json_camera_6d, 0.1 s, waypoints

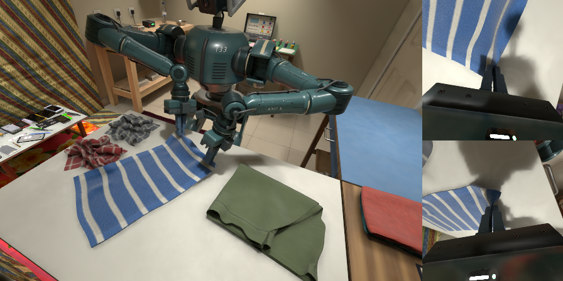R -115 -32 753, -4 96 29, 79 -15 59, 4. L -6 61 669, -32 75 58, 63 -30 72, 5. Base. Camera 1275, 7 -78 -62
{"right": {"position": [-0.115, -0.032, 0.753], "rotation": [-0.609, -0.254, 0.752, 0.793, -0.151, 0.591], "gripper": 0.004}, "left": {"position": [-0.006, 0.061, 0.669], "rotation": [-0.711, -0.596, 0.373, 0.627, -0.296, 0.721], "gripper": 0.005}, "base": [0.000, 0.000, 0.000]}

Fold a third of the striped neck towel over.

{"right": {"position": [-0.122, -0.058, 0.719], "rotation": [-0.691, -0.220, 0.689, 0.722, -0.175, 0.669], "gripper": 0.005}, "left": {"position": [-0.002, 0.015, 0.631], "rotation": [-0.751, -0.567, 0.337, 0.562, -0.283, 0.777], "gripper": 0.006}, "base": [0.000, 0.000, -0.001]}
